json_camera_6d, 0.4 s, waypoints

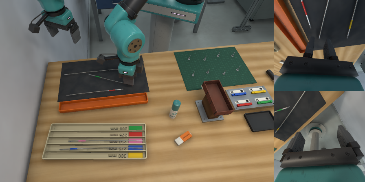R -284 -222 720, 0 56 83, -93 -31 21, 94. L -26 -51 705, 0 57 82, 26 -80 55, 29. Camera 605, 0 -56 -83
{"right": {"position": [-0.284, -0.222, 0.720], "rotation": [-0.372, 0.770, -0.519, -0.928, -0.310, 0.206], "gripper": 0.094}, "left": {"position": [-0.026, -0.051, 0.705], "rotation": [-0.965, -0.215, 0.148, 0.261, -0.795, 0.547], "gripper": 0.029}}

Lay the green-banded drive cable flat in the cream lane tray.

{"right": {"position": [-0.284, -0.222, 0.720], "rotation": [-0.372, 0.770, -0.519, -0.928, -0.310, 0.206], "gripper": 0.094}, "left": {"position": [-0.026, -0.050, 0.711], "rotation": [-0.965, -0.216, 0.147, 0.261, -0.797, 0.545], "gripper": 0.029}}
